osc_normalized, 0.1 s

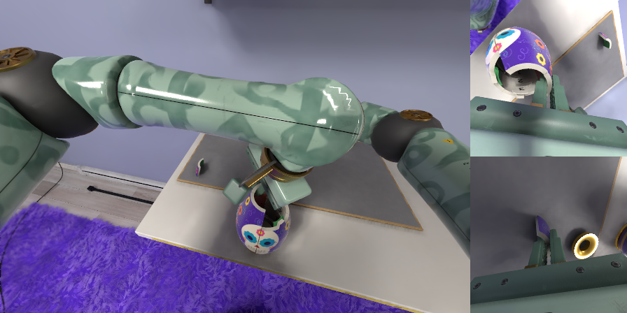R 579 -211 33, -34 2 -94, -94 6 34, 7. L 386 -81 175, 31 11 -94, 90 29 33, 7. Base. Camera 190 -9 464, 71 -8 -70, -11 -99 0

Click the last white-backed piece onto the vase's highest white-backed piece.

[0.000, 0.000, 0.000, 0.000, 0.000, 0.000, 1.00, 0.003, 0.000, -0.021, 0.000, 0.000, 0.000, 1.00, 0.000, 0.000, 0.000]
